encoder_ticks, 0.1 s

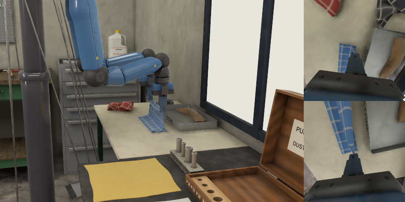R joints -17 1 103 -1 -101 108, 438 -111 907, 6 0 -100, 100 -3 6, 2. L joints -13 1 103 -1 -101 -78, 444 132 907, 5 0 -100, 100 -3 5, 2. Torso joints 786. Base. Camera -31 -1522 1289, 27 93 -23, 96 -28 1
1858,2059,3222,2039,900,3280,2,1896,2062,3219,2040,897,1157,2,786,0,0,2048

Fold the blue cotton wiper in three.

1846,2021,3296,2037,877,3291,0,1886,2024,3291,2040,874,1166,0,786,0,0,2048
